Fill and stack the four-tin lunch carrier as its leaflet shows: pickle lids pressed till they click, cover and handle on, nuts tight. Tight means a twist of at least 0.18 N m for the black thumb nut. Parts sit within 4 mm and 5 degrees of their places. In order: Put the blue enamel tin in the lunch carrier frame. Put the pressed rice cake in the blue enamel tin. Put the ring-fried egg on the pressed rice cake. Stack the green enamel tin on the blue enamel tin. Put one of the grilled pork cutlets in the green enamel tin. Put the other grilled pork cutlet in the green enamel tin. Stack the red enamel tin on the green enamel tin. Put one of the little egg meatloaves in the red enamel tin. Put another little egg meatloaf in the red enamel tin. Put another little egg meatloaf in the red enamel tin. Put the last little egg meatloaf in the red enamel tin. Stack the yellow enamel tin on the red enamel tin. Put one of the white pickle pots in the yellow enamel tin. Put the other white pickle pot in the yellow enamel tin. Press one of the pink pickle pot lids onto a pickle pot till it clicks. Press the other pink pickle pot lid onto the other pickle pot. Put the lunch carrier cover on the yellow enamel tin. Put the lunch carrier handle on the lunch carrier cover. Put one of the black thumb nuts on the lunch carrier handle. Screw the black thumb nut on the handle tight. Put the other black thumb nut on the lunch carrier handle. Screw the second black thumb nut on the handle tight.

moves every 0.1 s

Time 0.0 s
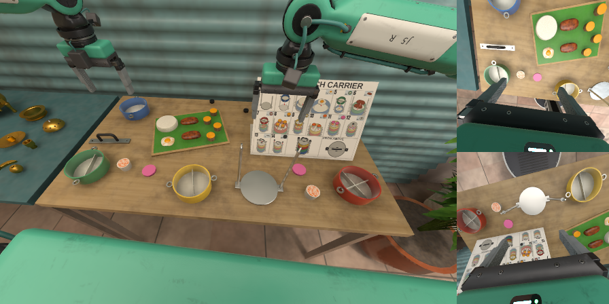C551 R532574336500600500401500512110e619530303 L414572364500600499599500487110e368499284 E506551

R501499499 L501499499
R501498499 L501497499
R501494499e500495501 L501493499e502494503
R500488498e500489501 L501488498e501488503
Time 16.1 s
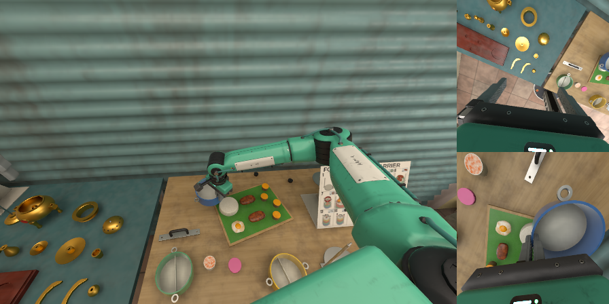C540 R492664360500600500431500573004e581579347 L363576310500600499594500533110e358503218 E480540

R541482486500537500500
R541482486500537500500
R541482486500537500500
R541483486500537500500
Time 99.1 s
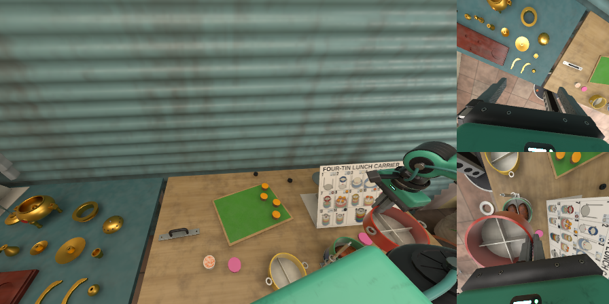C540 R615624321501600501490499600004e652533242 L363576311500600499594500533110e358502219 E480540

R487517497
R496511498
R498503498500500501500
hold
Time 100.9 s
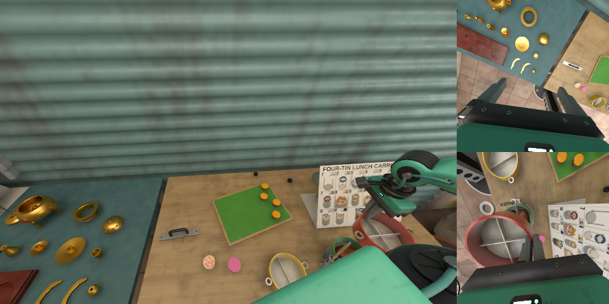C540 R612629320500600501492499600004e652534246 L363576311500600499594500533110e357502219 E480540

hold
R499503499499499500500
R498510499
R499521499
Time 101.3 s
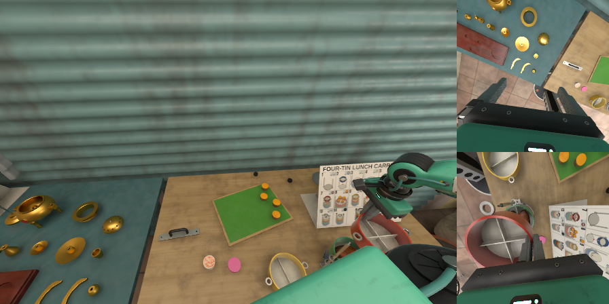C540 R612633321500600500491500600004e653535248 L363576311500600499594500533110e357503219 E480540

R500528499
R500526499
R500520499
R500514498
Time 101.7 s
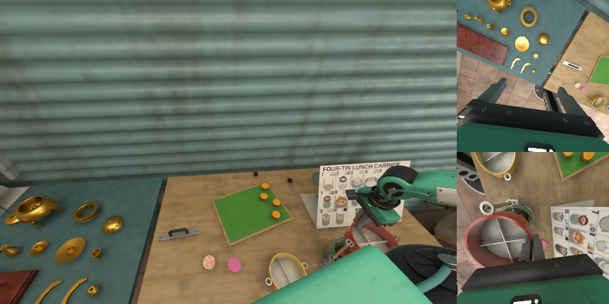C540 R611644320500600500491500600004e653537254 L363576311500600499594500533110e357502219 E480540

R500508498
R500503499
hold
hold
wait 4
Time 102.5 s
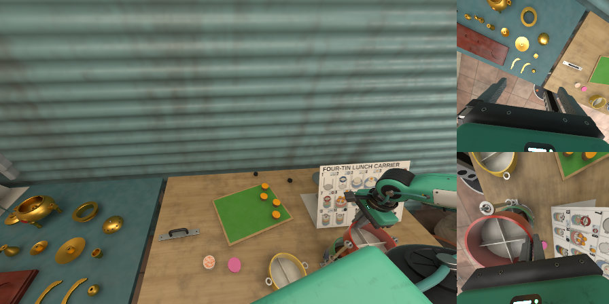C540 R612646321500600500491500600004e654538256 L363576311500600499594500533110e357503219 E480540

R499505498500499499500e502506502
R498513498
R499525499
R500533499
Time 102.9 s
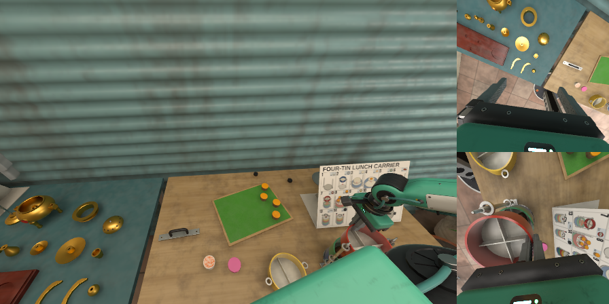C540 R611653321500600500490500600004e654542260 L363576311500600499594500533110e357503219 E480540

R500530499
R500524499
R500515498
R499509498
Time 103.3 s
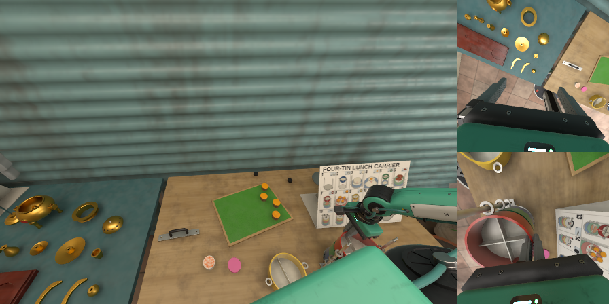C540 R611664320500600500490500600004e654546266 L363576311500600499594500533110e357502219 E480540

hold
R500500499500500500512
hold
hold
hold
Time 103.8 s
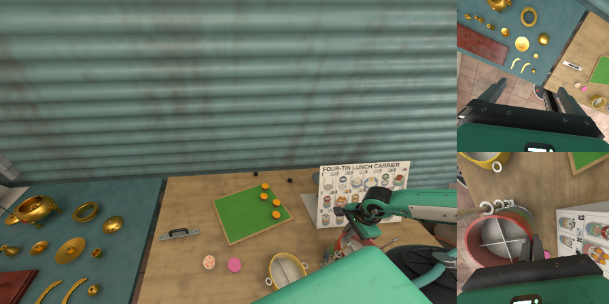C540 R611666320500600500490500600004e654546267 L363576311500600499594500533110e357503219 E480540

hold
hold
hold
hold
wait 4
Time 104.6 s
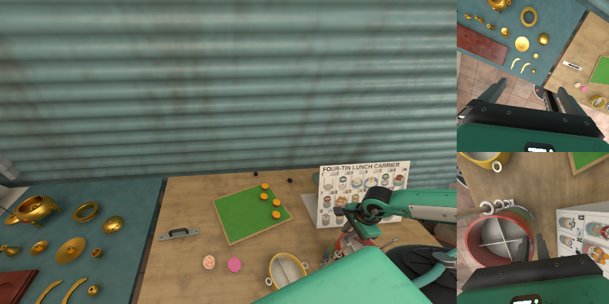C540 R611666320500600500490500600016e654546267 L363576311500600499594500533110e357503219 E480540

R500492499
R500484499
R499477499
R496475500500501501500
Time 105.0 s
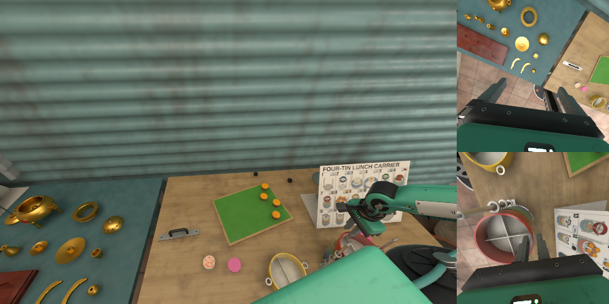C540 R611658321500600500491500600016e654544264 L363576311500600499594500533110e357503219 E480540

R488482506501505501500
R478493513502509502500e501513509
R468506520502512504500
R460516526502516505538
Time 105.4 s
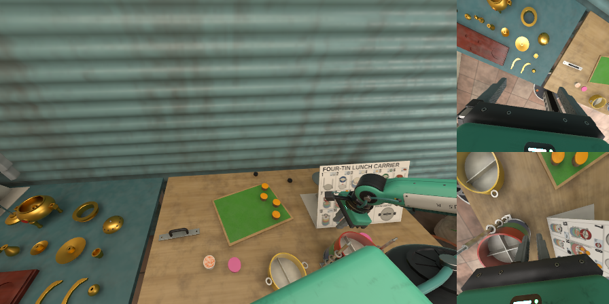C540 R600657328496600503506497600018e654548268 L363576311500600499594500533110e357503220 E480540

R456522528502518505500
R454523528503518505500
R454523528503518505500
R453523528502518506500
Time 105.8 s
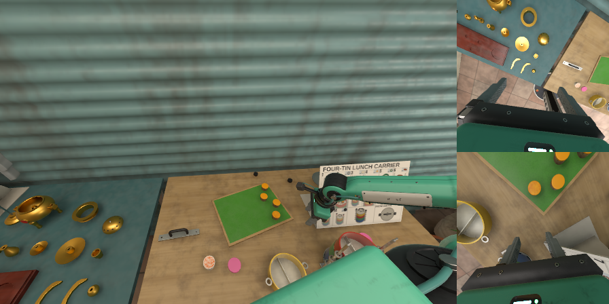C540 R579668341490599508534496594054e650562287 L363576311500600499594500533110e357502219 E480540

R453523528501518507500
R454523528501517506500
R460523524502515505500
R468522519501512505500
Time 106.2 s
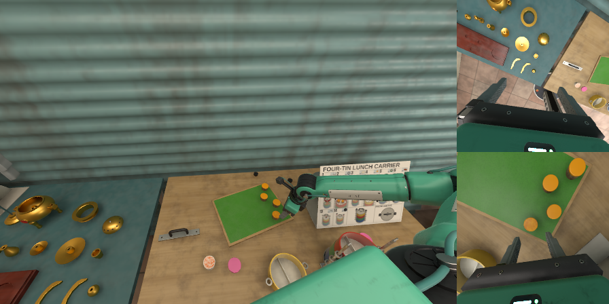C540 R561679353484598512556499583054e641577303 L363576311500600499594500533110e358502219 E480540

R481518511501508503500e485515518
R491514505501504502500
R498506501
hold
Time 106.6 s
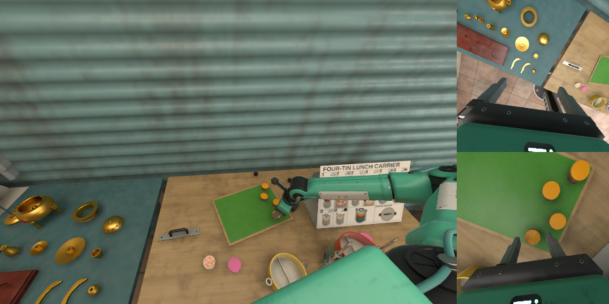C540 R557684355482597514561500580054e636581308 L363576310500600499594500533110e358502219 E480540

R501499499
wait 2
R500501498
R500503497
R501504497
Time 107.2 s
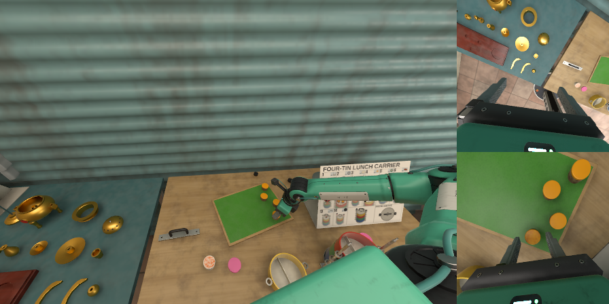C540 R557685355482597514560500580054e636582308 L363576311500600499594500533110e358502219 E480540

R501504497500500499500
R500504497
R500505498
R500505499
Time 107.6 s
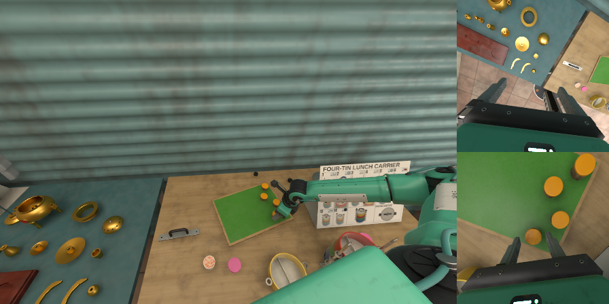C540 R557687354483598513561500580054e636583309 L363576311500600499594500533110e358502219 E480540

R500505499
R500504500
R500504500
R500504499
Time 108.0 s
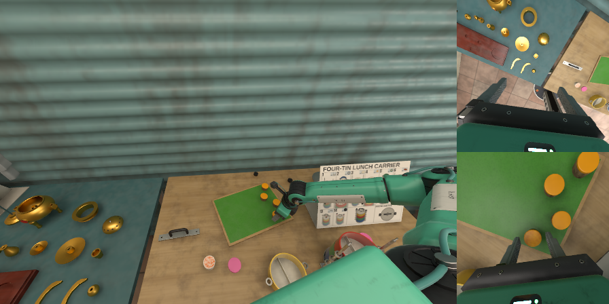C540 R557690355483598513560500580054e635584309 L363576311500600499594500533110e357502219 E480540

R500503499
hold
hold
R501499499500500500474
